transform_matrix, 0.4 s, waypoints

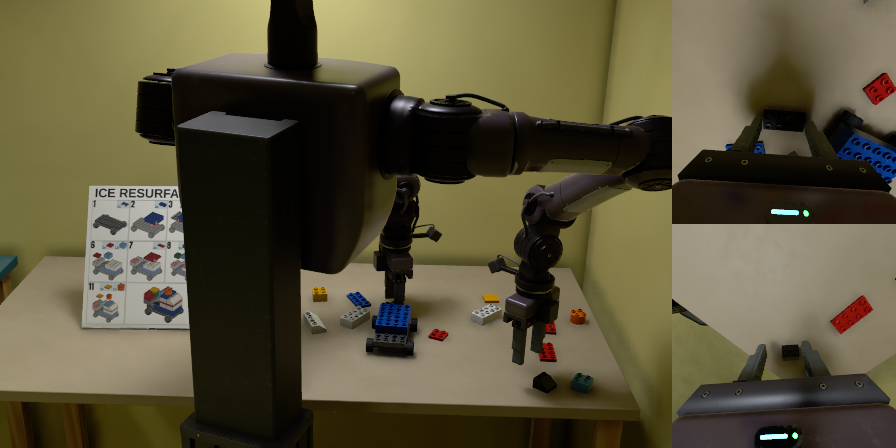R 377 -316 64, 0 0 -100, 93 -37 0, 50. L 551 4 27, -1 0 -100, -82 -57 1, 62. Base. Camera -1030 -530 852, 86 36 -36, 39 -92 0
right matrix: 0.370 0.929 -0.003 0.377 0.929 -0.370 0.004 -0.316 0.002 -0.004 -1.000 0.064; gripper: 0.050
left matrix: 0.569 -0.822 -0.007 0.551 -0.822 -0.569 0.000 0.004 -0.004 0.005 -1.000 0.027; gripper: 0.062
base: 0.000 0.000 0.000

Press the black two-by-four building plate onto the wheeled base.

right matrix: 0.370 0.929 -0.005 0.378 0.929 -0.370 0.004 -0.317 0.002 -0.006 -1.000 0.064
left matrix: 0.569 -0.822 -0.005 0.552 -0.822 -0.569 0.001 0.004 -0.003 0.004 -1.000 0.017
